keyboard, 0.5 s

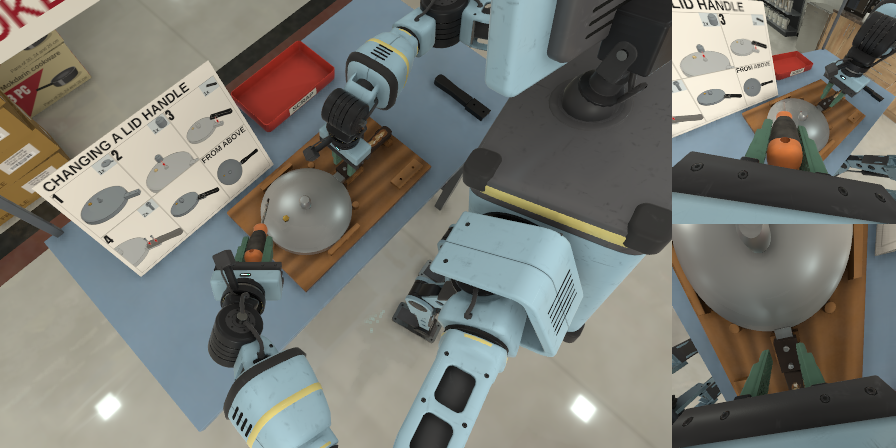R 16 883 482, 1 100 0, -72 0 69, 34. L -150 744 239, 0 53 85, 100 -1 0, 33. Base. Camera 952, 0 94 35, 100 0 0

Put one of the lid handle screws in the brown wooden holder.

R> d1 f14 w3 x15 L> x32
